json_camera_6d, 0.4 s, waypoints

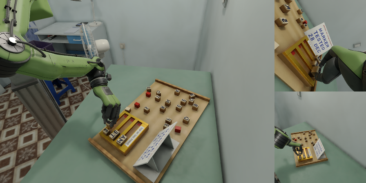R -108 118 594, -14 98 17, 77 22 -60, 8, tips 15 30 124, 16 62 125, 7 45 63, -10 43 56. Base. Camera 1361, -8 -76 -64
{"arm": {"position": [-0.108, 0.118, 0.594], "rotation": [0.620, -0.048, 0.783, 0.772, 0.216, -0.598], "gripper": 0.008, "thumb": [0.015, 0.030, 0.124], "index": [0.016, 0.062, 0.125], "middle": [0.007, 0.045, 0.063], "ring": [-0.010, 0.043, 0.056]}, "base": [0.000, 0.000, 0.000]}

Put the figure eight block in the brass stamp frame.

{"arm": {"position": [-0.106, 0.128, 0.602], "rotation": [0.623, -0.062, 0.780, 0.768, 0.240, -0.594], "gripper": 0.000, "thumb": [0.017, 0.047, 0.120], "index": [0.018, 0.047, 0.120], "middle": [0.007, 0.045, 0.063], "ring": [-0.010, 0.042, 0.056]}, "base": [0.000, 0.000, 0.000]}
